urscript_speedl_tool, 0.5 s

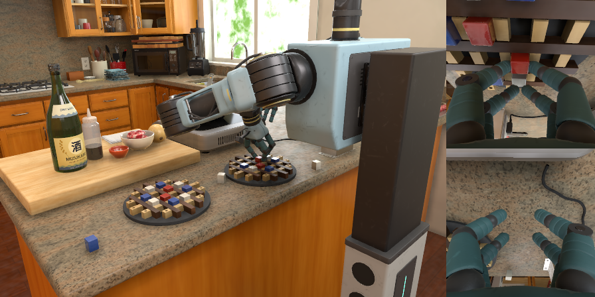R 155 350 1392, 0 100 0, 74 0 67, 34, tips 19 -25 131, 19 25 131, -19 25 131, -19 -25 131. L 128 418 1166, 27 94 22, -68 3 73, 18, tips 18 16 131, 19 -18 131, -19 -9 128, -19 9 129. Base. Camera 469, -1 32 95, 100 2 0

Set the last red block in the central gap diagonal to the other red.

speedl(in_tool([0.000, 0.000, 0.000, 0.00, 0.00, 0.00]), a=5) # right
rq_move(177) # right
set_thumb([0.000, 0.000, 0.000]) # right
set_index([0.000, 0.000, 0.000]) # right
set_middle([0.000, 0.000, 0.000]) # right
set_ring([0.000, 0.000, 0.000]) # right
speedl(in_tool([-0.013, 0.000, -0.032, 0.00, 0.00, 0.00]), a=5) # left
rq_move(177) # left
set_thumb([0.000, 0.023, -0.001]) # left
set_index([0.000, -0.025, 0.003]) # left
set_middle([0.000, -0.024, 0.002]) # left
set_ring([0.000, 0.023, 0.002]) # left
set_base([0.000, 0.000, 0.000])
